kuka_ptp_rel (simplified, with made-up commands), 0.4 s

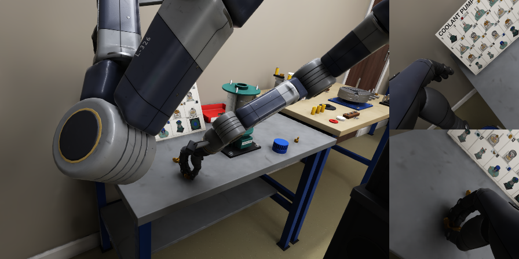R joints -11 40 -99 64 3 -60 93, 362 134 17, 0 0 -100, 95 30 -1, 8, tips 15 36 124, 23 60 125, 6 57 125, -10 40 59, -21 40 53. L joints 92 41 -67 127 47 -95 8, 383 330 336, 0 0 -100, -100 0 0, 96, tips 15 12 123, 21 -106 124, 4 -106 125, -13 -107 122, -28 -104 102. Torso joints 708. Base. Camera -221 424 491, 81 -40 -43, -41 -91 8

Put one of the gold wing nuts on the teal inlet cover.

R: PTP_REL {A1 4.80, A2 4.93, A3 1.16, A4 14.86, A5 4.78, A6 -11.64, A7 -4.74}
R: GRIP(0.0)
R: SET_ring({ring_x 0.0, ring_y 0.7, ring_z -1.4})
R: SET_little({little_x -0.4, little_y 0.9, little_z -1.8})
L: PTP_REL {A1 -0.01, A2 0.05, A3 0.06, A4 0.02, A5 0.07, A6 -0.04, A7 0.02}
